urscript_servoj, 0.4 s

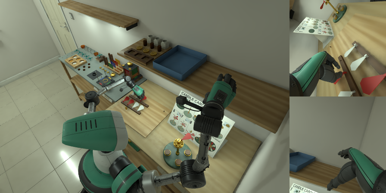R joints 128 39 -19 73 62 -96 25, 465 -303 676, 63 44 -64, 73 -5 68, 96, tips 15 -12 123, 21 106 124, 4 106 125, -13 107 122, -28 104 102. L joints 102 65 -92 71 126 -73 -88, 580 372 69, 21 2 -98, -11 99 0, 2, tips 15 -34 125, 16 -59 126, 6 -44 74, -10 -41 66, -22 -39 60. Torso joints 192. Base. Camera -23 -514 1133, 43 58 -70, 75 -66 -9
servoj([2.2291, 0.6842, -0.3360, 1.2781, 1.0905, -1.6778, 0.4296]) # right
rq_move(0) # right
set_thumb([0.015, -0.012, 0.123]) # right
set_index([0.021, 0.106, 0.124]) # right
set_middle([0.004, 0.106, 0.125]) # right
set_ring([-0.013, 0.107, 0.122]) # right
set_little([-0.028, 0.104, 0.102]) # right
servoj([1.7748, 1.1404, -1.6000, 1.2332, 2.2033, -1.2701, -1.5421]) # left
rq_move(249) # left
set_thumb([0.015, -0.034, 0.125]) # left
set_index([0.016, -0.059, 0.126]) # left
set_middle([0.006, -0.044, 0.074]) # left
set_ring([-0.010, -0.041, 0.066]) # left
set_little([-0.022, -0.039, 0.060]) # left
set_torso([0.192])
set_base([0.000, 0.000, 0.0000])

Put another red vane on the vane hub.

servoj([1.7680, 1.1413, -1.6007, 1.2348, 2.2020, -1.2634, -1.5457]) # left
set_index([0.015, -0.059, 0.126]) # left
set_middle([0.006, -0.043, 0.074]) # left
set_ring([-0.010, -0.040, 0.065]) # left
